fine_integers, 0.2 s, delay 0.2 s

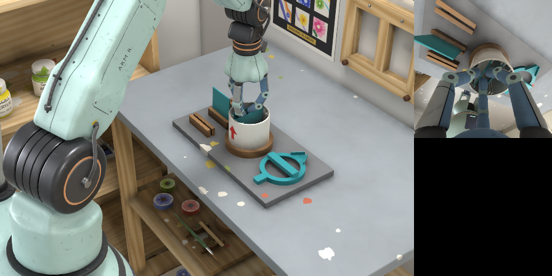R 475 214 926, -2 1 -100, 5 -100 -1, 12, tips 0 -14 147, 12 7 147, -12 7 146. Base. Camera -234 -822 1762, 41 70 -59, 85 -52 -2
47499,21407,92582,-31347,-807,237,1156,0,-1389,14662,1156,707,14663,-1192,716,14639,0,0,0

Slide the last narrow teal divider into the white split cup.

47553,21717,94730,-31316,-1695,237,2276,0,-2080,14654,1744,1002,14647,-1748,1018,14643,-6,-2,0
